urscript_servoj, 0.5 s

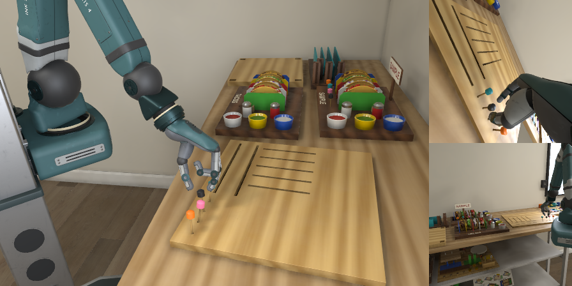R joints 63 7 146 -11 -31, 231 -351 78, -24 -22 -95, 78 -62 -5, 14, tips 15 26 124, 16 68 125, 7 43 74. Torso joints 618. Base. Camera -62 -893 495, 47 75 -46, 83 -55 -6
servoj([1.1041, 0.1243, 2.5429, -0.1944, -0.5472])
rq_move(217)
set_thumb([0.015, 0.026, 0.124])
set_index([0.016, 0.068, 0.125])
set_middle([0.007, 0.043, 0.074])
set_torso([0.618])
set_base([0.000, 0.000, 0.0000])

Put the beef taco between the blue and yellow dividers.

servoj([1.1088, 0.1744, 2.5422, -0.2444, -0.5507])
rq_move(215)
set_thumb([0.015, 0.025, 0.124])
set_index([0.015, 0.068, 0.125])
set_middle([0.007, 0.043, 0.075])
set_base([0.000, 0.000, -0.0003])
